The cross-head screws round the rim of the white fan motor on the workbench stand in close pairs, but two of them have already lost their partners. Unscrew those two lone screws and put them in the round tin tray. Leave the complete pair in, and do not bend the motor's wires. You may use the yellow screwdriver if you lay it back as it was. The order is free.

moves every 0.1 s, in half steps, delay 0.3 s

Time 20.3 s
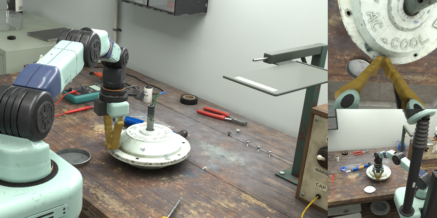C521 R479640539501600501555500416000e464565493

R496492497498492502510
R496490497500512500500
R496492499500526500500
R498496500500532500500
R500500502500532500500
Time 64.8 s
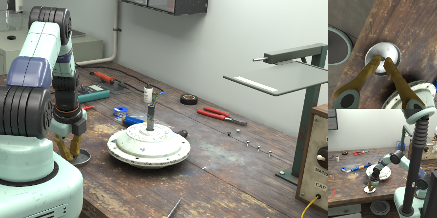C521 R453649542501596527554477581021e451555491

hold
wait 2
R500492500500500500510
R500482498
R499466494
R500450488500500500538
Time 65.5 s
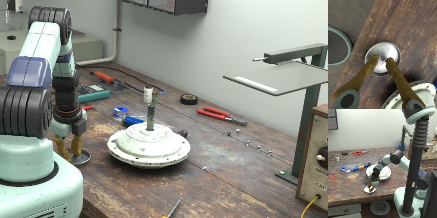C521 R453649542501596527554477581020e451555491

R500432480
R499420473
R498420467
R498430467
R499448473
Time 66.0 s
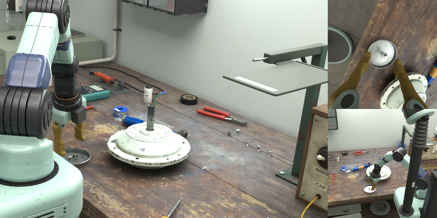C521 R453639540501596528554476581060e451547486

R500466482
R500484490
hold
hold
hold
